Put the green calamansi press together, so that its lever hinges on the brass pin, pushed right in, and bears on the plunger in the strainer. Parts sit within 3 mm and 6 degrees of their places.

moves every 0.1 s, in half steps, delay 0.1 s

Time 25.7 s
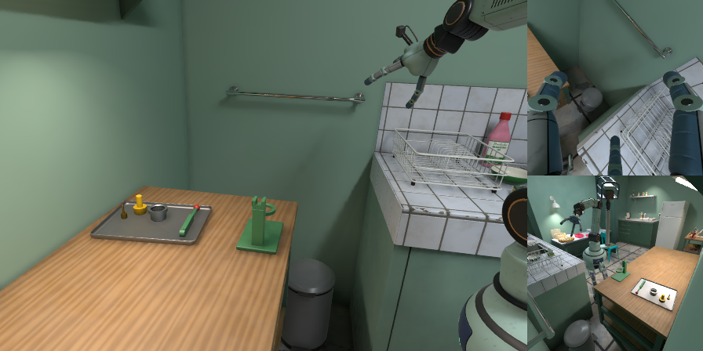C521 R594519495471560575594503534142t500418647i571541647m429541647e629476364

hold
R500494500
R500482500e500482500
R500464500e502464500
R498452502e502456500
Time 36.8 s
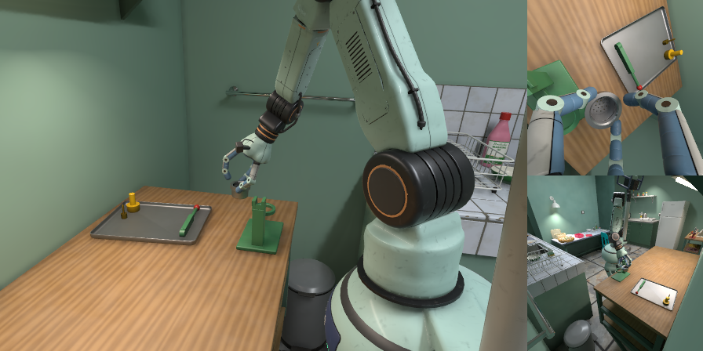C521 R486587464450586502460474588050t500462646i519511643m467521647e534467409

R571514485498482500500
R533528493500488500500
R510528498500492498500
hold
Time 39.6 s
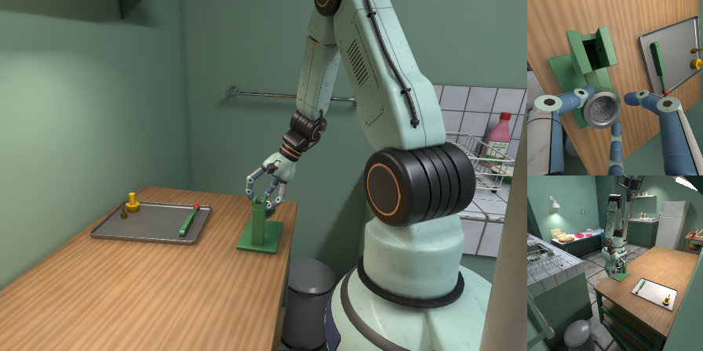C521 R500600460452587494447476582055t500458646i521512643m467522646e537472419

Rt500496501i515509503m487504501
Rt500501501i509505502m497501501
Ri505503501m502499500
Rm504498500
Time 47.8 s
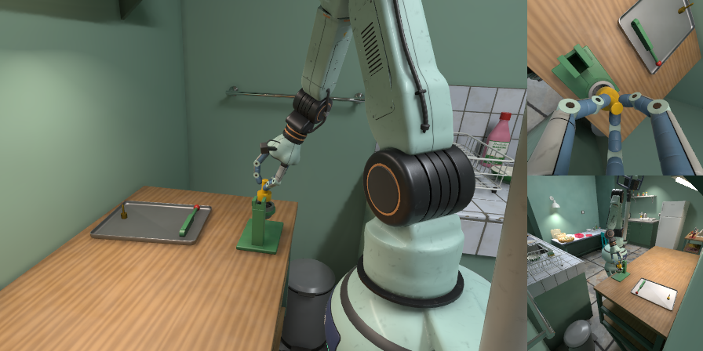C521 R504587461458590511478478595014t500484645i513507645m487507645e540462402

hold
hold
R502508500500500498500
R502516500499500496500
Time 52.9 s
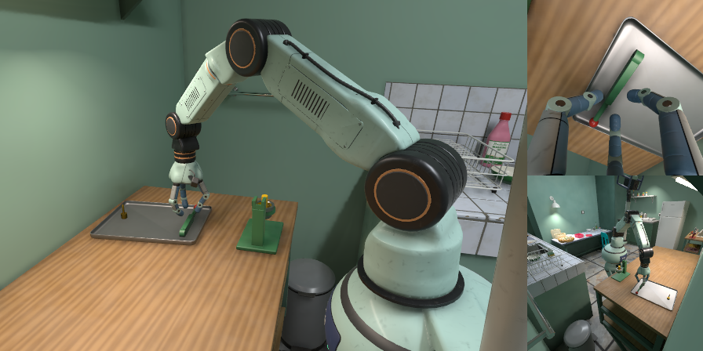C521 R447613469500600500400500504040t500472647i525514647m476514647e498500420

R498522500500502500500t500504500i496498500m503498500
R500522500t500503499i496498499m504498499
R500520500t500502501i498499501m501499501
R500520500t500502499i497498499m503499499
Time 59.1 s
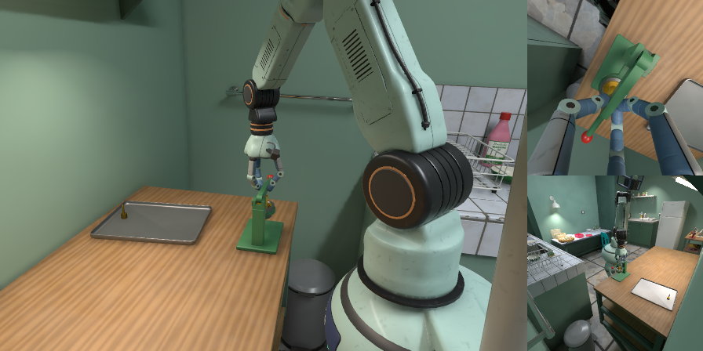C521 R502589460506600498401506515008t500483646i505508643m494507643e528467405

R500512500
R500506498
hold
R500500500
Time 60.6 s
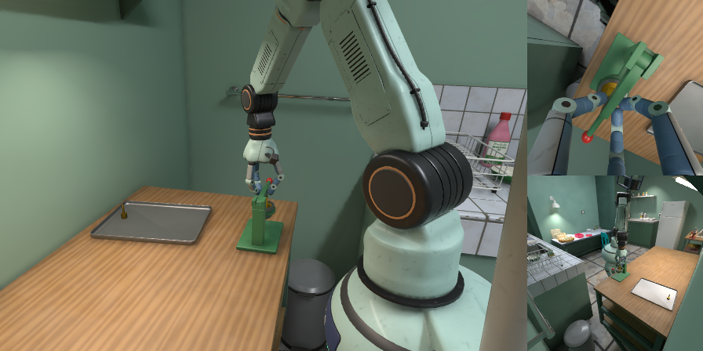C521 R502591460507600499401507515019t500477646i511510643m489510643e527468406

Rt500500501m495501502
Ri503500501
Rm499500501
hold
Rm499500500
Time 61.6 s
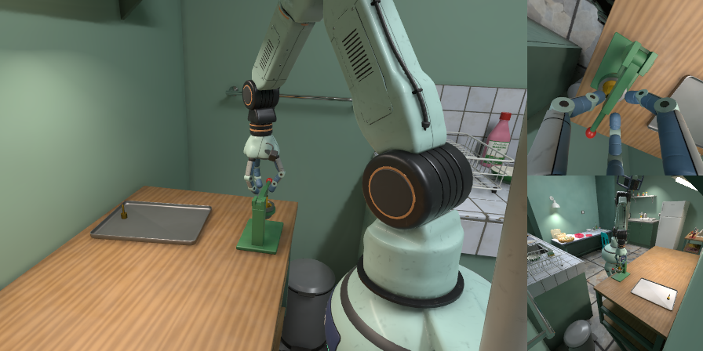C521 R502588460504600500402504521034t500475647i521512646m478512647e528467404

R476454504511542517500
R451472508511548519500
R425498512509552521500
R409516514508554525500
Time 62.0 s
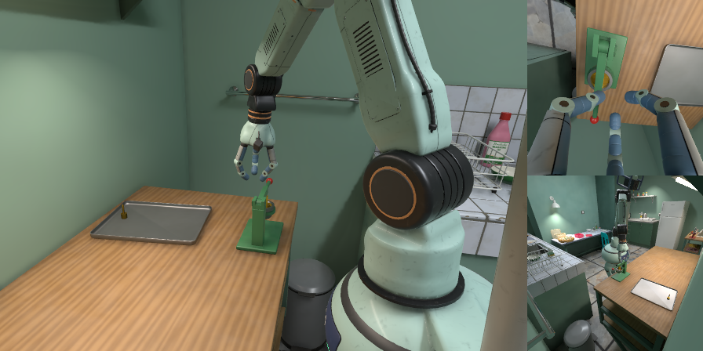C521 R494580461493599509415489552034t500475647i521512646m478512647e532463398

R403524515506554527500
R403524515504552528500
R403524515502552528500
R403526515501552530500
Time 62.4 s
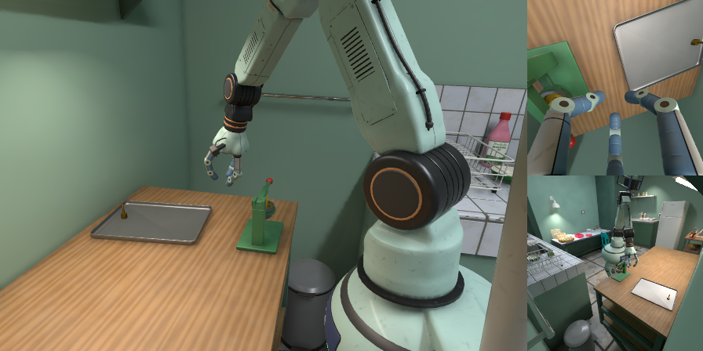C521 R473584464479596518446474580034t500475647i521512646m478512647e525466400

R401526513499552531500
R403524515495552531500
R405524515490550530500
R403524515488552528500
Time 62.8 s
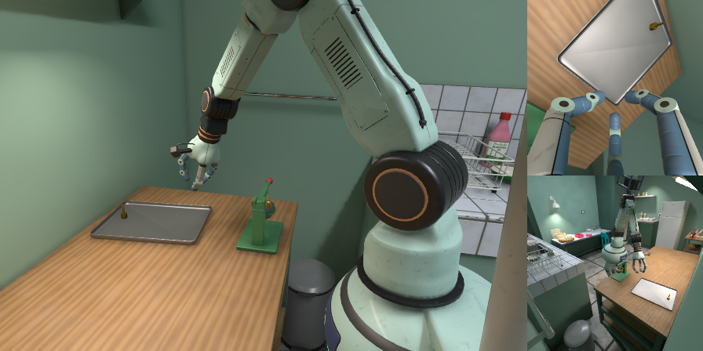C521 R451590467467591525488469594034t500475647i522512646m478512647e516472404

R405524515486552526500
R407524514484550525500t500502499m501500500
R407524514481550523500t500501499i499500500
R409522514479550523500t500501500
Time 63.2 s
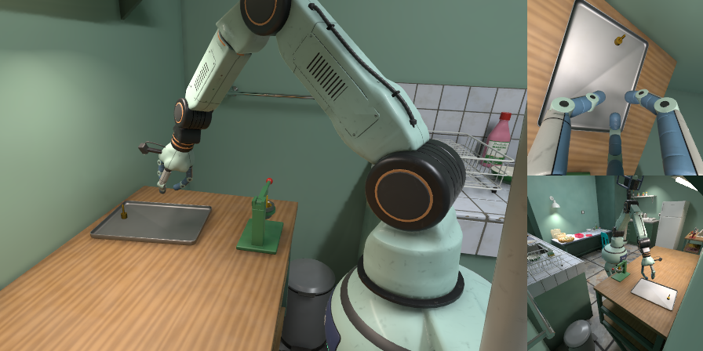C521 R430594470461588528530483594033t500476647i521512646m478512647e505482408

R409522514477552524500
R411524514477550522500
R411524514479548521500
R417522513479546521500
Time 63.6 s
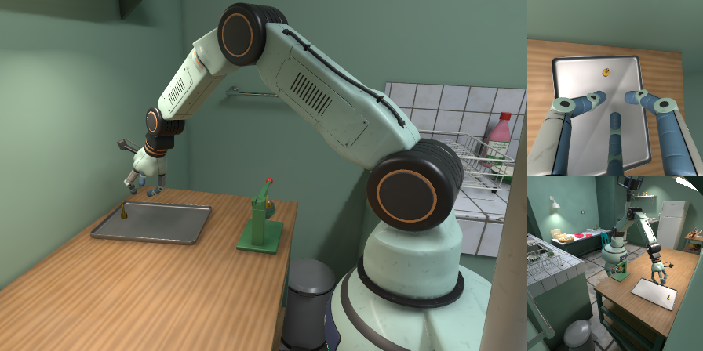C521 R410599473458586529564506577032t500476647i521512646m479512647e495495411

R431522511481542521500
R449522508486534516500
R470520505490522512500
R488520502493514507500
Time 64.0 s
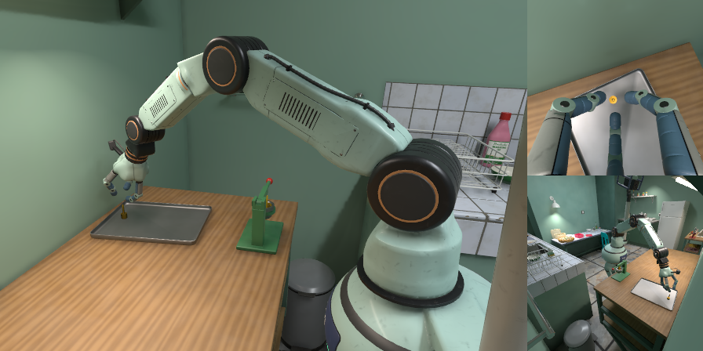C521 R397603475456584530581524553032t500476647i521512646m479512647e488508413

hold
R498504500500502502500
hold
hold
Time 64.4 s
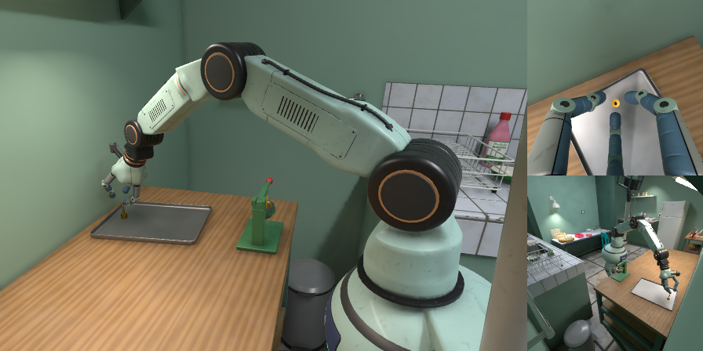C521 R396605475455584530583527549032t500476647i521512646m479512647e487511414

hold
R500512500t500503499i498499499m503498499
R500526502t500508497i492495497m508495496
R500532502t500504500i497498501m504497500
R500532500t500503501
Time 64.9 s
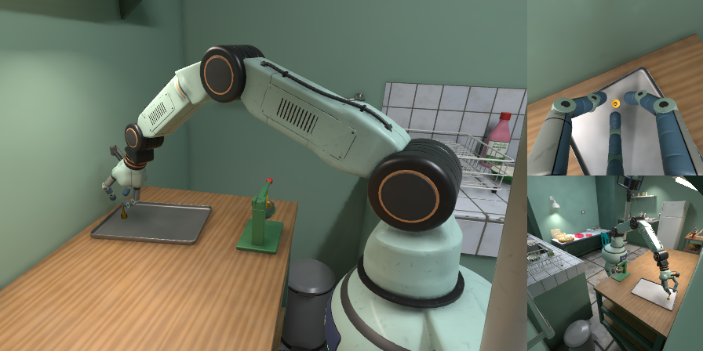C521 R396608475455584530583527549026t500479646i519511645m482511645e486512414

R500530500t500501502i499499502m500500502
R500528500t500502500i497498499m502499500
R500518500t500508497i489494495m510494496
Rt500501500i499499500m501499500
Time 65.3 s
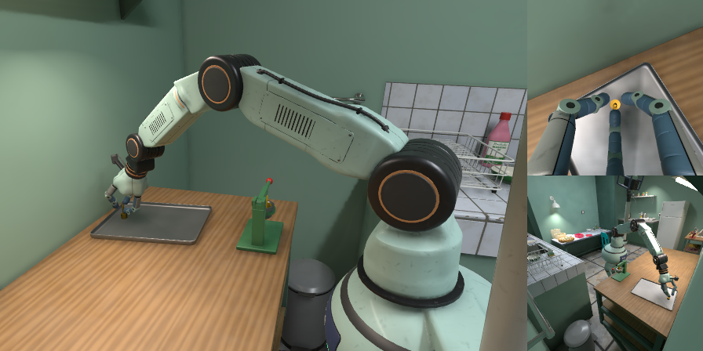C521 R396615475455584530583527549020t500482647i516509647m484509646e485516415

hold
hold
Rt500504500i498499501m502499501
Rt500505500i496498500
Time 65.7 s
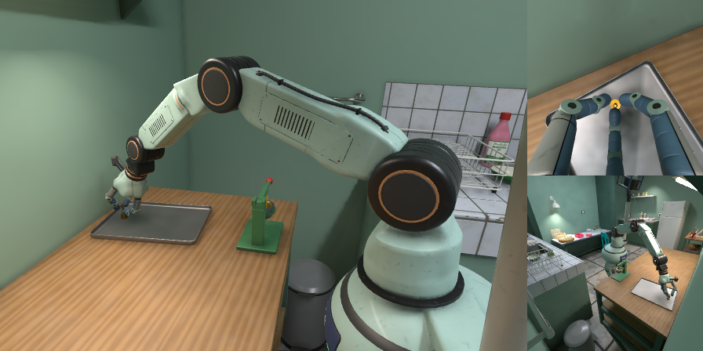C521 R396615475455584530583527549016t500484647i514508646m486508646e485517415

Rt500505500m504498500
Rt500505500i495497500m504498500
Rt500505500m504498500
Rt500505500i496498500m504498500
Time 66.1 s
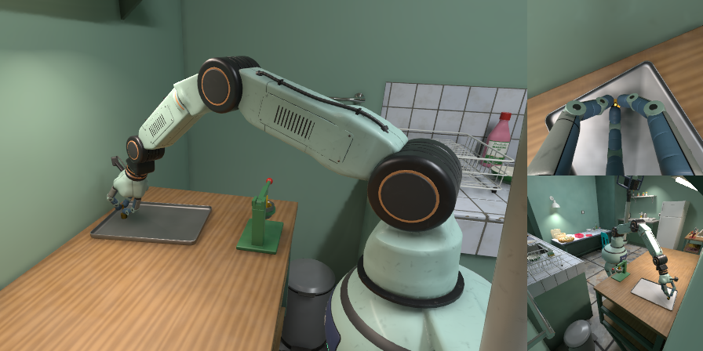C521 R396615475455584530583527549007t500490647i510506647m489506647e485517415

Rt500502498i497498498m503499498
Rt500505497i493496495m507496496
Rt500506496i491494494m508495495
Ri492495495
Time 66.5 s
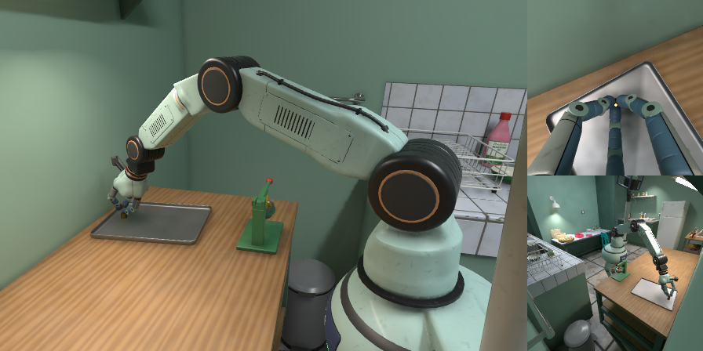C521 R396615475455584530583527549004t500491647i509505647m491505646e485517415

hold
Rm506496496
hold
R500498500
R500486500499498494500
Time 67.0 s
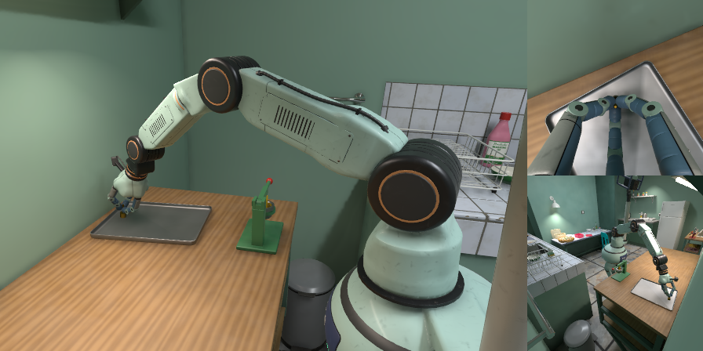C521 R396615475455584530583527549002t500492646i508505646m492505646e485517415

R500468498498496486500
R503448493494494477500
R516440485491494469500
R545458461488492459500
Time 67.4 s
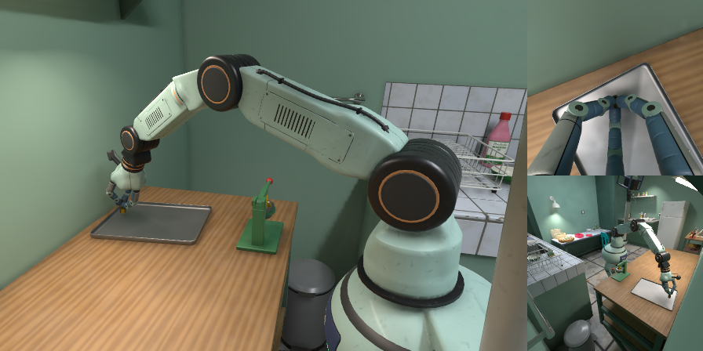C521 R396609475462588527584520551002t500492646i508505646m492505646e485516414

R573486436487490453500
R587502424484488452500
R593508419482488450500
R595510419482488450500
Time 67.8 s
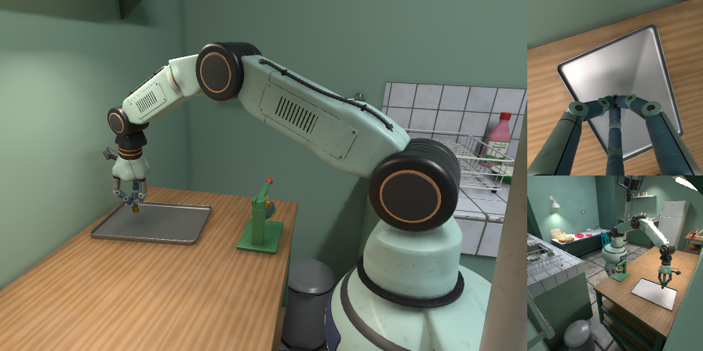C521 R411604463490598518583498556002t500492646i508505646m492504646e485510410

R593510421480488452500
R593512421479488453500
R593512419476488451500
R592512417476488451500
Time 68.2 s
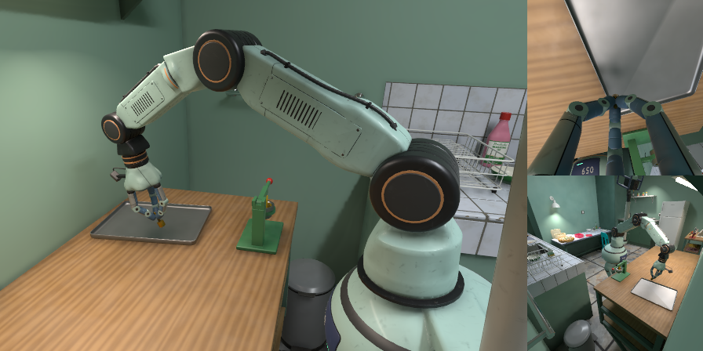C521 R432607446524597506573478565002t500492646i508505646m492504646e485506406

R591514421477488453500
R579520433477490457500
R561528448478494463500
R534540468482496472500
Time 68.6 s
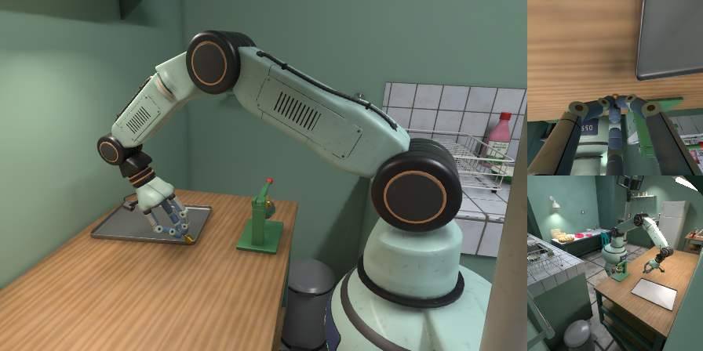C521 R452609430554584495558467575002t500492646i508505646m492504646e482507402

R512546488487496482500
R502540498494498489500i495495497m504498498
R500530500497500494500t500504498i496496498m503498499
R502516500
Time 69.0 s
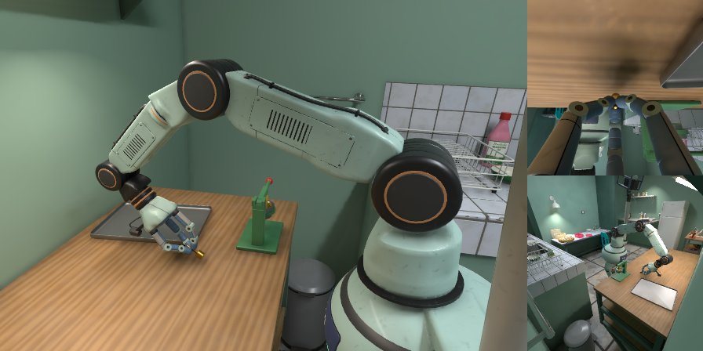C521 R457618426567574489550466579002t500492646i508505646m492504646e477519403

Ri495496497m503498498
R500500500
hold
Rt500503499i496497498m502498499
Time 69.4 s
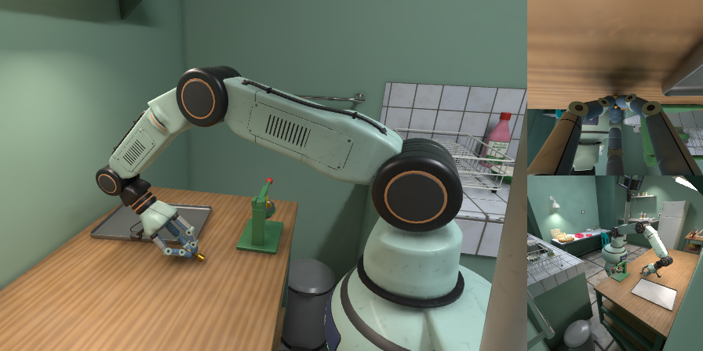C521 R457620425567573489550466579002t500492646i509504646m492505646e477521404

Rt500501500i499499500m501499500
Rt500499500i501501500m499501500
Rt500497500i503502500m497502500
Rt500495500i504502500m495503500
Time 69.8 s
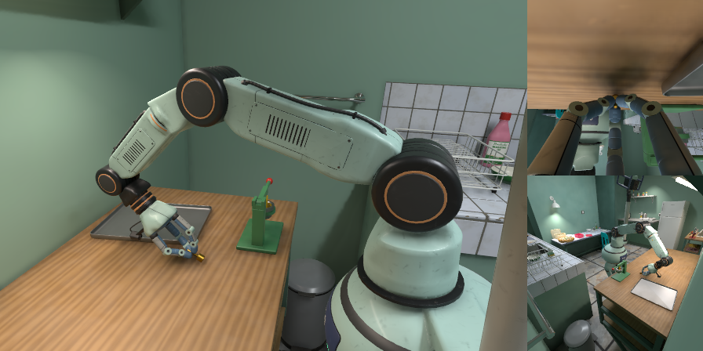C521 R457620425567573489550466579004t500491647i509505647m491505646e477521404

Rt500493499i506503499m494503500
Rt500495500i504502500m496502501
Rt500497500
hold
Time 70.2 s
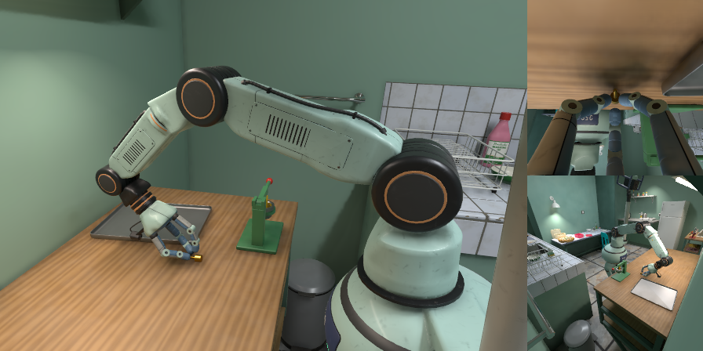C521 R457620425567573489550466579016t500484646i514508646m486508646e477521404

hold
R502498500501500508500
R506492499504500516500
R512484498506500527500
R514482498506500538500t500497500i502502500m498501500
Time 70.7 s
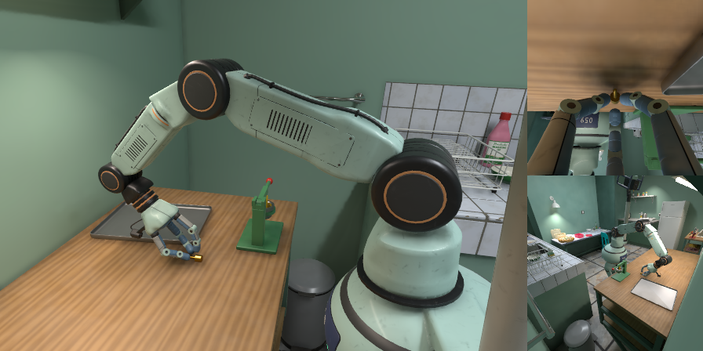C521 R457619425563577490552468579018t500483647i515508647m485508647e478516403

R518488497506500540500
R522496497508500541500t500495500i504503500m496503500
R524500498508500541500
R522502497508500541500t500495500i505503500m495503500
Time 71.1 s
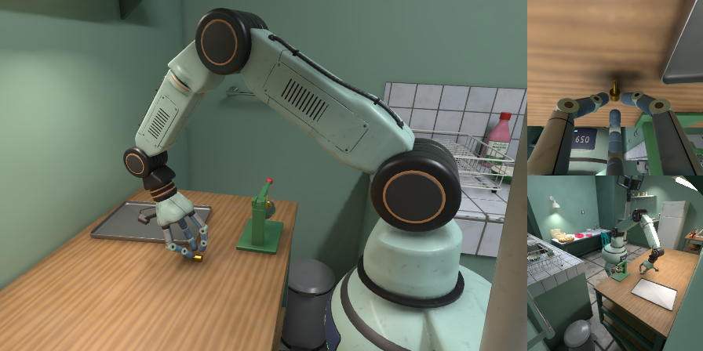C521 R461618425538592494559481578023t500480647i517510647m483510647e488496401

R522504499508502541500
R520504497506502538500t500496500i503502500m497502500
R516504498505500530500t500498500i502501500
R510502498503500518500
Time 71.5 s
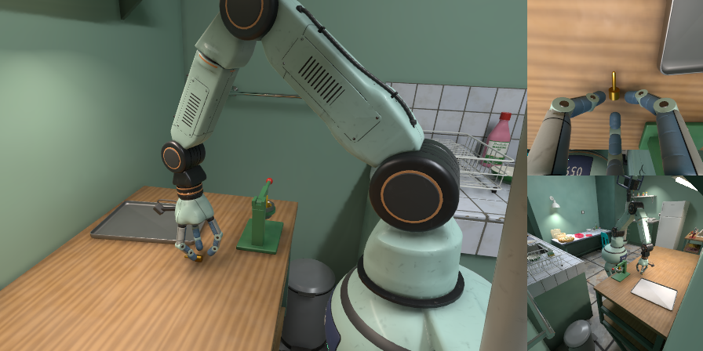C521 R465619424509600498564496577033t500475647i521513647m479512647e498484400

R506502501501500508500
R502500502
hold
hold
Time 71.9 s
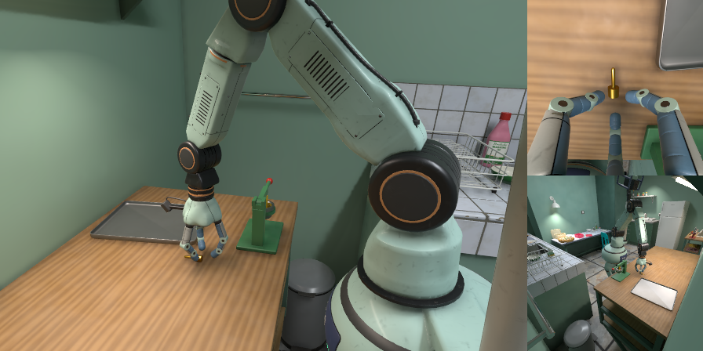C521 R466619424500600500564500577036t500474647i522513647m478513647e501481400

hold
R498506498500498500500t500501500i499499500m500499500
R498514498500496500500m501499500
R498518498t500504499i495497499m506496498
R498516500t500501500i499500500m501499500
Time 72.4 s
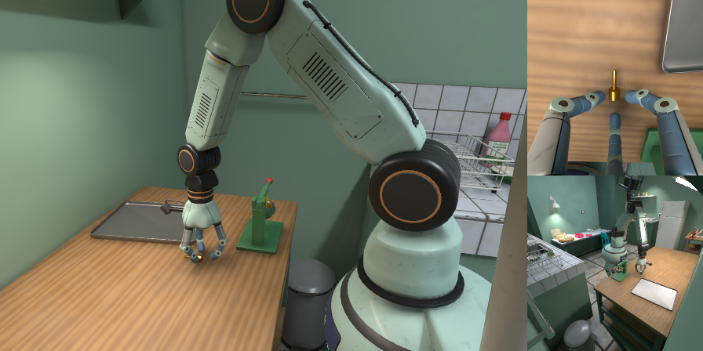C521 R466621424500600500562500578034t500475647i522512647m478512647e500482400

R500510500t500504499i496498498m505497498
Rt500500501i500500501m499501500
hold
Ri501501501
Rt500505500i496497500m504498501
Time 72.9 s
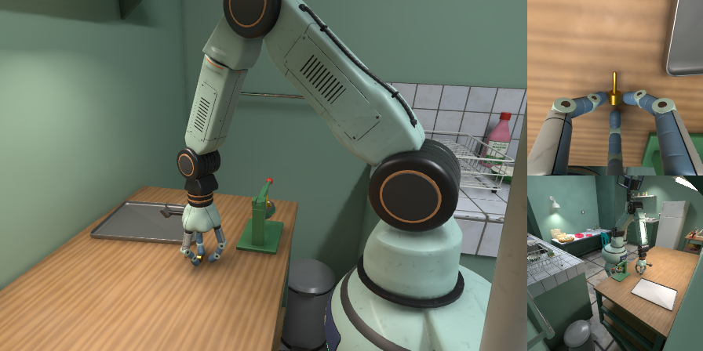C521 R465623424500600500562500578029t500477647i520511647m481511646e499484401

Rt500506500i495497500m508495501
Rt500506500m505497501
Rt500506500i495497500m505497500
Rt500502499i497498499m503498499
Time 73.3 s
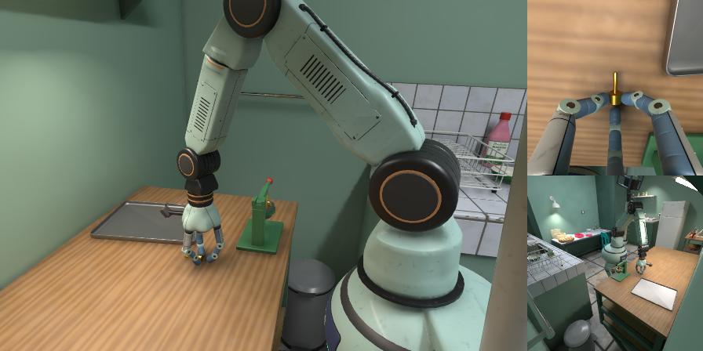C521 R465623424500600500562500578019t500482647i516509647m486508647e499484401

Rt500505497i494496496m506497496
Rt500504497m505497497
Rt500506498i493495497m505497498
hold
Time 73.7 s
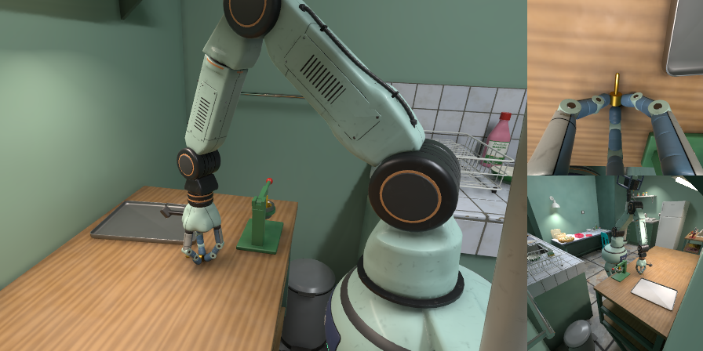C521 R465623424500600500562500578013t500484646i514510646m492505644e499484401

Ri495493498
hold
R500496500
R500482500
